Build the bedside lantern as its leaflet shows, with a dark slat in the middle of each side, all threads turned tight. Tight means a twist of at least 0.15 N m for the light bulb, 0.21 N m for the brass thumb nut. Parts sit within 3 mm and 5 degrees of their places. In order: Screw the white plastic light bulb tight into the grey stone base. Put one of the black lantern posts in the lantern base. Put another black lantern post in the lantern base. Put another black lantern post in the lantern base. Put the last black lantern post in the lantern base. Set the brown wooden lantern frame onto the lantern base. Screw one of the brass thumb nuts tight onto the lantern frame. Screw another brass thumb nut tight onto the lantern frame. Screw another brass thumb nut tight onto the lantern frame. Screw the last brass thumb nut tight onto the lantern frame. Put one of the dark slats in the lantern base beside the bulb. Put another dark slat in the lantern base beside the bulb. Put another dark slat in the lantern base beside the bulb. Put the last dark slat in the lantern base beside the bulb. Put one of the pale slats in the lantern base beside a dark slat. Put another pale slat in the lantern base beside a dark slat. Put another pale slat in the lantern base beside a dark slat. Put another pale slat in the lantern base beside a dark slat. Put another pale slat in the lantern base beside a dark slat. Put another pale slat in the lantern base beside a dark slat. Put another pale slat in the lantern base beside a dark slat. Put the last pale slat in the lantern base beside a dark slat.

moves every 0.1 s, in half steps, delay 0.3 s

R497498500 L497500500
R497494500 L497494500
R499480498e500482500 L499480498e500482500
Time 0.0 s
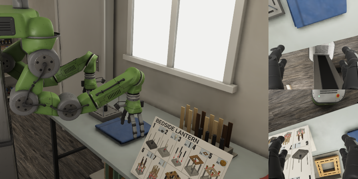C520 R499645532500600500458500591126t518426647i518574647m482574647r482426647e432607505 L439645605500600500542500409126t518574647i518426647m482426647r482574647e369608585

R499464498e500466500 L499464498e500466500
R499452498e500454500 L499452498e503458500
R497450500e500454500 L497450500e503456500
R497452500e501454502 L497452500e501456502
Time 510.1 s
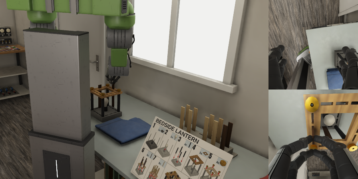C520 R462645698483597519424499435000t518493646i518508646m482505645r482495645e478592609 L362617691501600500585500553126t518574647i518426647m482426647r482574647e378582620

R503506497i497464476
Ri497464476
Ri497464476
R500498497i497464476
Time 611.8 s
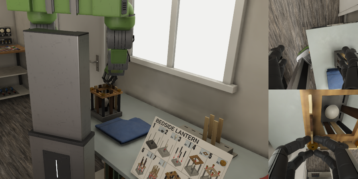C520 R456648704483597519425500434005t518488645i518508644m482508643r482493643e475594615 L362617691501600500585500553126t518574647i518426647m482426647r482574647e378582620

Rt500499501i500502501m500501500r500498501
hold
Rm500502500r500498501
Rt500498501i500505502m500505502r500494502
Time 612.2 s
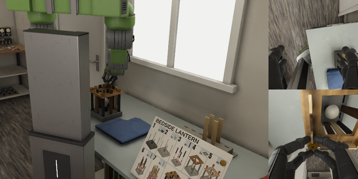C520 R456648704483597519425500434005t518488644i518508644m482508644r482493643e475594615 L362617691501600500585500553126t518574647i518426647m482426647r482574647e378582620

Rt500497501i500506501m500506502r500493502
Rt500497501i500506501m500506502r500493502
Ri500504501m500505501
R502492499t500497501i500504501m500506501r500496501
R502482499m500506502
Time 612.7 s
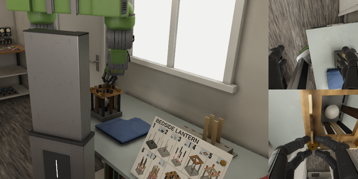C520 R456648704483597519425500434012t518485645i518513645m482512645r482487645e475594615 L362617691501600500585500553126t518574647i518426647m482426647r482574647e378582620

R502468496t500494500i500506500m500508501r500494500
R500456494499494498500t500495500m500505500r500495500
R490456488497476497500t500495500i500505500m500504500r500495500
R470464478496452495500t500497500i500504500m500503500r500496500
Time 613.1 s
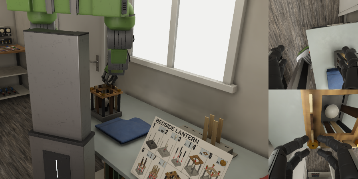C520 R456646704483597519425500434020t518482647i518518646m482519647r482482646e475593616 L362617691501600500585500553126t518574647i518426647m482426647r482574647e378582620

R460480469493434492500t500498500
R459494467494428490500
R456500467497426490500
R454502465498426491500
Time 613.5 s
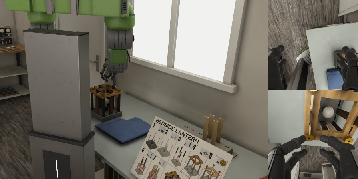C520 R452638701482598513443500418032t518476646i518524646m482524647r482476646e473589618 L362617691501600500585500553126t518574647i518426647m482426647r482574647e378582620

R456502464499426490500
R457504463501426489500
R457504463501426489500
R456502464504428489500
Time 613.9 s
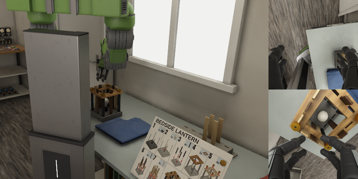C520 R443638695485599502489500401034t518475646i518525646m482525647r482475646e468586618 L362617691501600500585500553126t518574647i518426647m482426647r482574647e378582620

R456502464505428490500
R459504464505432493500
R467506470506444495500
R479514481505462496500
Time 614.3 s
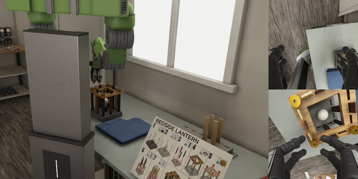C520 R434639688494600497543500410034t518475646i518525646m482525647r482475646e461585616 L362617691501600500585500553126t518574647i518426647m482426647r482574647e378582620

R490514488502478499500
hold
R502500499
hold
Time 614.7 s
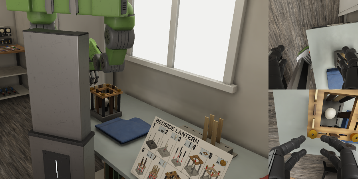C520 R426641682500600500576500435034t518475646i518525646m482525647r482475646e457587611 L362617690501600500585500553126t518574647i518426647m482426647r482574647e378582620

hold
R502516496500504500500
R502536496500508500500
R502542496500508500500
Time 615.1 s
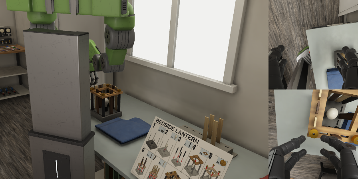C520 R426642682500600500578500438034t518475646i518525646m482525647r482475646e456587611 L362617691501600500585500553126t518574647i518426647m482426647r482574647e378582620

R502536499501508502500
R500522497
R502506496
R502498496502500499500
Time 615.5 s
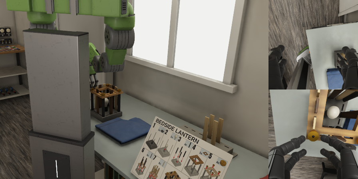C520 R426649682500600500575499434034t518475646i518525646m482525647r482475646e456589611 L362617691501600500585500553126t518574647i518426647m482426647r482574647e378582620

hold
hold
R502498496
Rt500502500i500498500m500497500r500502500
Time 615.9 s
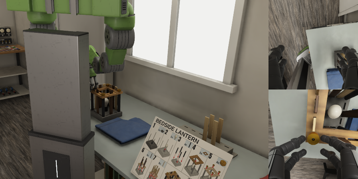C520 R426652682500600500574500433034t518475646i518525646m482525647r482475646e456590610 L362617691501600500585500553126t518574647i518426647m482426647r482574647e378582620

Rt500505500i500496500m500495500r500504500
R503498497i500496500
Rt500505500i500496500m500495500r500504500
R502498496t500505500i500496500m500495500r500504500
Rt500499500i500496500m500495500r500504500
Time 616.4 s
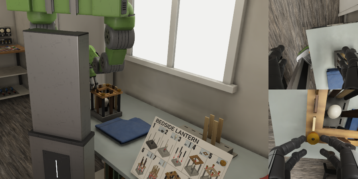C520 R426652682500600500574500433030t518477646i518523646m482523647r482477646e456590610 L362617691501600500585500553126t518574647i518426647m482426647r482574647e378582620

Rt500499500i500501500m500495500r500504500
Ri500501500m500495500r500504501
Rm500495500r500504501
Rm500495500r500505500
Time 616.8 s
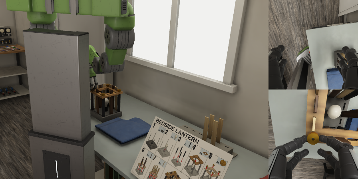C520 R426652682500600500574500433024t518480647i518520647m482517647r482481646e456590610 L362617691501600500585500553126t518574647i518426647m482426647r482574647e378582620

Rm500495500r500506500
Rm500495500r500506500
Rm500495500r500506500
Rm500496500r500506500
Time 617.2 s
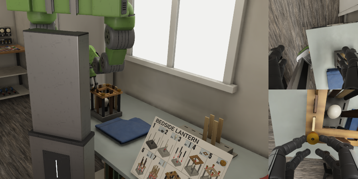C520 R426652682500600500574500433026t518479647i518521647m482511647r482486647e456591610 L362617691501600500585500553126t518574647i518426647m482426647r482574647e378582620

Rt500507498i500491497m500492496r500508496
Rt500518493i500476490m500478487r500522487
Rt500527487i500464481m500466476r500534476
Rt500528486i500462479m500465474r500536474
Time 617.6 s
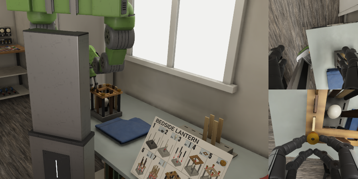C520 R426652682500600500574500433026t518479647i518521647m482506647r482492647e456591610 L362617691501600500585500553126t518574647i518426647m482426647r482574647e378582620

Ri500463479r500535475
hold
Rm500466475
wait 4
R503496497
hold
R503496497500500500500
hold
hold
R500496500500526500500
R497494503500552500500
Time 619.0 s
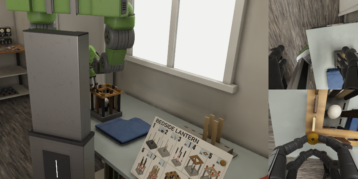C520 R426652682500600500574500433020t518482646i518517646m482504645r482495645e456590610 L362617691501600500585500553126t518574647i518426647m482426647r482574647e378582620

R497496503500562500500
R498496504500560500500
R498496501502538499500
R500496497502516499500
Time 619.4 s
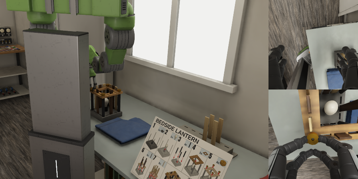C520 R425652683500600500556500417020t517482646i518518646m482504645r482495645e456590611 L362617691501600500585500553126t518574647i518426647m482426647r482574647e378582620

hold
hold
R502496499500518500500
R501496502500534500500i499463479
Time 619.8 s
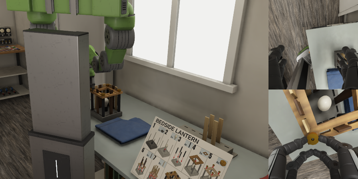C520 R425652683500600500537500407021t516482646i518518646m482504645r482495645e455590612 L362617691501600500585500553126t518574647i518426647m482426647r482574647e378582620

R505496503502540499500t503527486i498463479
R508496503502536499500i498464479
R510496502500524500500i498465480
Ri498465480
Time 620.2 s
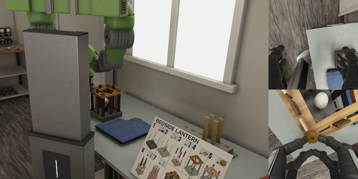C520 R423652684500600500519500402018t517482646i518516645m482504645r482495645e455589613 L362617691501600500585500553126t518574647i518426647m482426647r482574647e378582620

Ri498465480
Ri498465480
Ri498466480
R510496497t501516493i498479491m500479488r500521488
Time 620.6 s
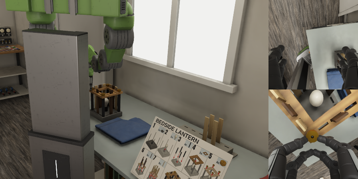C520 R423652685499600499509499400018t517482646i518516645m482504645r482495645e455589614 L362617691501600500585500553126t518574647i518426647m482426647r482574647e378582620

R507496496t500501499i500498499m500498499r500502499
R505496496t500499500i500501500m500501500r500499500
R505496496502502499500t501499500i500501500m500501500r500499500
R505492496
R502482496t501501499i500500499m500500499r500500499
R499468496t500497499i500505500m500505500r500495500
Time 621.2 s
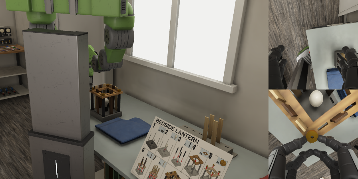C520 R423651685500600499509499400022t516480646i518517646m482506646r482493646e455589614 L362617691501600500585500552126t518574647i518426647m482426647r482574647e378582620

R500454494t501496499i500506500m500512500r500488500
R519450489500502500500t501499501i500502501m500511501r500490501
R557458475500506503500t501503501i500498501m500508501
R591472464500510503500t500505501
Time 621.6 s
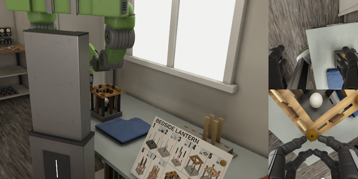C520 R423648685500600500508500400024t517478646i518518645m482507645r482491646e455588613 L362617691501600500585500552126t518574647i518426647m482426647r482574647e378582620

R611488455500512503500t500504500
R620498452498514504500
R621502451497514503500m500501500
R621502451498514501500
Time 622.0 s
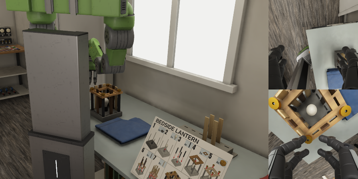C520 R434639680499600501504501400026t518479647i518520647m482518646r482482647e461592608 L362617691501600500585500553126t518574647i518426647m482426647r482574647e378582620

R620502452498514501500
R621502454497514503500
R623504456498516504500
R624504457500516503500
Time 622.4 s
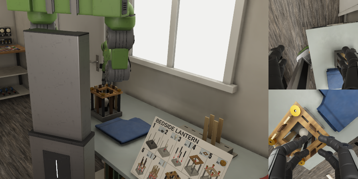C520 R459639670495600501494501400023t518481647i518519647m482519646r482482647e474599597 L362617691501600500585500553126t518574647i518426647m482426647r482574647e378582620

R625504459500516503500
R625504459498518504500
R625504459500520503500
R622502458501520504500
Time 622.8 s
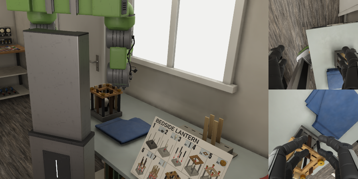C520 R488639660492600502481501402023t518481647i518519647m482519646r482482647e486601585 L362617691501600500585500553126t518574647i518426647m482426647r482574647e378582620

R620502452501520504500
R618502447503520503500
R615504441501520502500
R610502435500518503500
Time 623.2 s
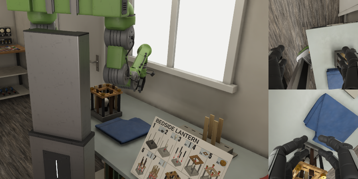C520 R515640652488599504466500406023t518481647i518519647m482519646r482482647e495601580 L362617691501600500585500553126t518574647i518426647m482426647r482574647e378582620

R606502427501518504500
R604502424503520503500
R601502421503520503500
R600502423501518502500
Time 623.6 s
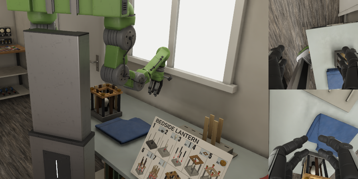C520 R536640641486599507455500411023t518481647i518519647m482519646r482482647e501601577 L362617691501600500585500553126t518574647i518426647m482426647r482574647e378582620

R600502423501518502500
R600502423503518503500
R600502423503516503500
R600500423501516502500e559474483
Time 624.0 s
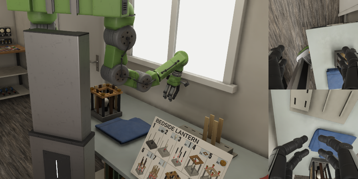C520 R558641624484598511442500418023t518481647i518519647m482519646r482482647e509599572 L362617690501600500585500553126t518574647i518426647m482426647r482574647e378582620

R598500421501516502500e562472481
R595500424503516500500e567474480
R589502429503516500500
R572504443502512499500
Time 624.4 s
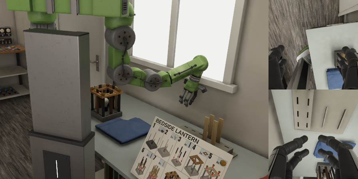C520 R580642607482597516432500426023t518481647i518519647m482519646r482482647e521595568 L363617691501600500585500553126t518574647i518426647m482426647r482574647e378582620

R544516465502508499500
R518520484
R503510495
R497500500499500498500
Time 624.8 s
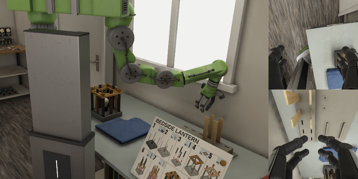C520 R601643592483597520424500435023t518481647i518519647m482519646r482482647e537590563 L363617690500600500585500553126t518574647i518426647m482426647r482574647e378582620

hold
hold
R499498498
hold
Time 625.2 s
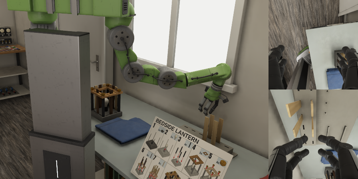C520 R602646591483597520424500435023t518481647i518519647m482519646r482482647e537590563 L363617690500600500585500553126t518574647i518426647m482426647r482574647e378582620

R497498500
R496498501
hold
hold
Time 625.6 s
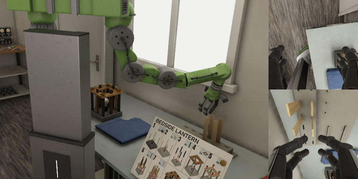C520 R602646591483597520424500435023t518481647i518519647m482519646r482482647e537591563 L363617690500600500585500553126t518574647i518426647m482426647r482574647e378582620

hold
R496514498502500499500
R496530498503500497500
R497534497
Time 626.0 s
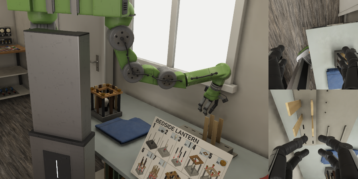C520 R602645591483597520424500435023t518481647i518519647m482519646r482482647e537591563 L363617690500600500585500553126t518574647i518426647m482426647r482574647e378582620

R497526497502502496500
R497514500
hold
R499498498
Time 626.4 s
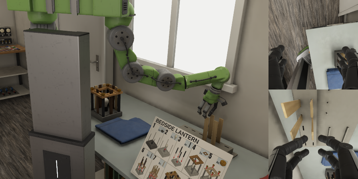C520 R602651591484596521424501435023t518481647i518519647m482519646r482482647e536593562 L363617690500600500585500553126t518574647i518426647m482426647r482574647e378582620

hold
hold
hold
Rt500505500i500495500m500495500r500505500
hold
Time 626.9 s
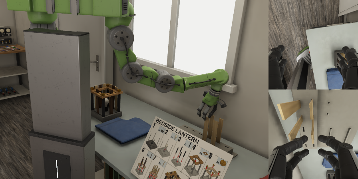C520 R602653591486597521423503436023t518481647i518519647m482519646r482482647e535595562 L363617690500600500585500553126t518574647i518426647m482426647r482574647e378582620

Rt500505500i500495500m500495500r500505500
Rt500505500i500495500m500495500r500505500
Rt500505500i500495500m500495500r500505500
Rt500505500i500495500m500495500r500505500
Rt500505500i500495500m500495500r500505500
